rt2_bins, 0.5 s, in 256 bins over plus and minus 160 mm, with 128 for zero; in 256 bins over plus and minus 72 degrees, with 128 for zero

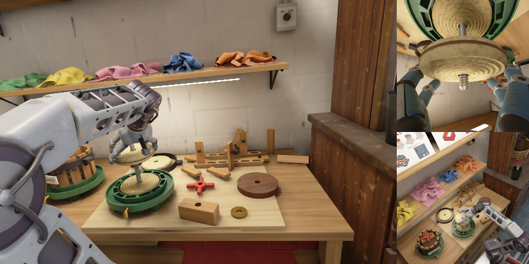R 621 84 194, 53 45 -72, -64 76 0, 126, tips 19 -70 146, 18 72 146, -18 56 148, -18 -54 148. Base. Camera -54 -240 458, 94 14 -31, 11 -99 -11

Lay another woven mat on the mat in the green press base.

0 128 128 72 128 128 128 30 128 128 128 128 128 128 129 129 128 129 128 128 128 128 128
